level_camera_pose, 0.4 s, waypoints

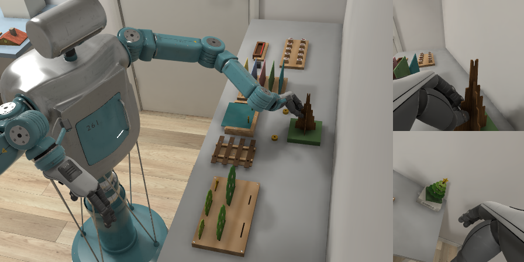R -295 742 613, 0 100 0, 81 0 -59, 96, tips 15 -12 123, 21 106 124, 4 106 125. L 300 1039 1247, 63 77 -13, -26 4 -97, 0, tips 15 -39 123, 21 -52 124, 4 -52 125. Base. Camera 1133, -6 66 75, 100 8 0
R426686403500600500581500441096t500500500i500500500m500500500 L575760562563577487474504403000t500500500i500500500m500500500 B500500500

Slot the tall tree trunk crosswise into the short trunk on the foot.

L575761562563577487474504403000t501488496i499506497m500505497
